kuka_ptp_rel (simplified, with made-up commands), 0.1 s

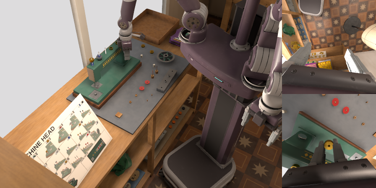R joints 54 33 32 102 -2 13 -25, 260 -468 203, 0 -1 -100, 46 89 -1, 24. L joints 36 -13 36 107 0 51 -36, 294 359 432, 0 0 -100, 0 100 0, 94. Torso joints 939. Base. Camera 946 574 1230, -41 -54 -73, -79 61 -1

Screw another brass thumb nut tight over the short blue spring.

R: PTP_REL {A1 -1.33, A2 -0.67, A3 -1.41, A4 -0.62, A5 0.55, A6 2.80, A7 -3.21}
R: GRIP(0.0)
